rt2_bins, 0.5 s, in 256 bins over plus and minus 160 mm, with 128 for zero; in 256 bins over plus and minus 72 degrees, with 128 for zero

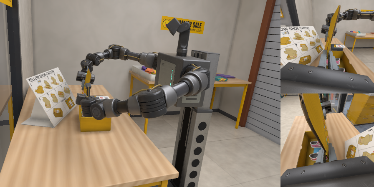R 608 -135 193, 11 85 -52, 98 0 21, 10. L 609 42 198, 0 -100 -5, -98 1 -20, 7. Base. Camera 696 1188 550, -31 -91 -27, -95 30 9

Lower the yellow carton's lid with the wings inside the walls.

0 97 128 110 128 86 128 234 94 128 110 127 86 128 241 128 128 128
